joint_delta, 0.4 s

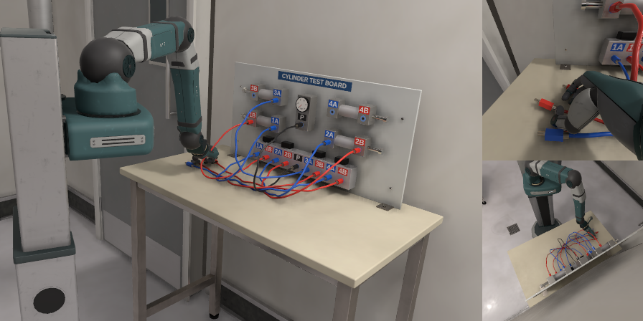R joints -46 74 92 -38 55, 476 488 851, -6 65 -76, 100 10 0, 8, tips 18 31 106, 18 64 108, 6 44 74. Torso joints 795. Base. Camera -115 -1030 1396, 42 85 -31, 90 -43 5

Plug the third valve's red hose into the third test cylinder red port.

R499497503500500504t498496503i500500500m500500500
